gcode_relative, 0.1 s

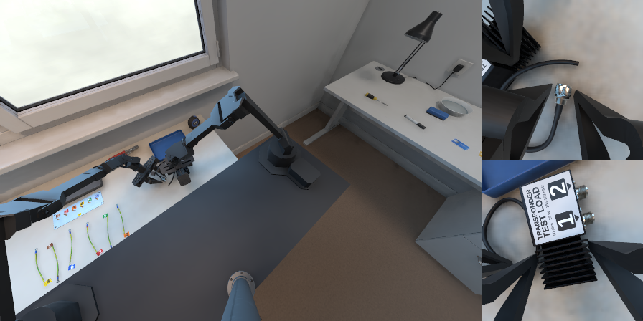R 356 -67 36, 31 -2 -95, -17 -98 -3, 66. L 375 34 17, -27 -36 -89, -28 92 -29, 30. Camera -154 -44 752, 41 -34 -85, -64 -77 0

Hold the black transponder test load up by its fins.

T1 G91 G1 X1.1 Y-0.2 Z-4.2 A-0.1 B0.0 C-0.2 S66.0
